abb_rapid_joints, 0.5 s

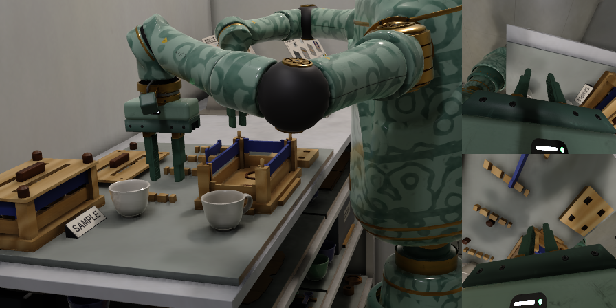R joints 100 60 -92 121 -125 108 79, 425 -263 131, 0 -1 -100, -80 -60 1, 18. L joints 94 67 -75 111 136 -125 -12, 451 337 180, -1 -1 -100, 98 -18 -1, 32. Torso joints 286. Base. Camera 165 1401 500, 16 -95 -26, -99 -15 -5
T_ROB_R: MoveAbsJ [100.4,60.4,-92.1,121.1,-124.9,108.0,79.0], vmax, fine, tool0;
T_ROB_R: g_MoveTo 17.9;
T_ROB_L: MoveAbsJ [93.8,66.6,-74.7,111.1,136.0,-124.6,-12.1], vmax, fine, tool0;
T_ROB_L: g_MoveTo 31.9;
Set_torso [285.5];
Set_base [0.0,0.0,0.0];

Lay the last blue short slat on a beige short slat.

T_ROB_R: MoveAbsJ [94.9,60.9,-91.4,102.4,-126.1,103.8,99.3], vmax, fine, tool0;
T_ROB_L: MoveAbsJ [93.9,66.6,-74.7,111.0,136.1,-124.7,-12.1], vmax, fine, tool0;
Set_base [0.0,-0.1,0.0];
